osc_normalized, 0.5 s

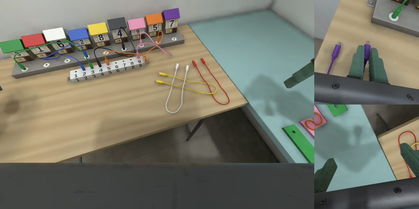R 427 -391 185, 8 1 -100, -7 100 1, 110. L 490 575 66, 67 27 -69, 38 -93 1, 10. Base. Head 0 60. Camera 213 0 442, 50 0 -87, 0 -100 0

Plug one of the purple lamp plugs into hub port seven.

[0.000, 0.000, 0.000, 0.000, 0.000, 0.000, -1.00, 0.078, -0.258, 0.060, -0.115, 0.210, 0.500, 1.00, 0.000, 0.000, 0.000, 0.000, 0.000]
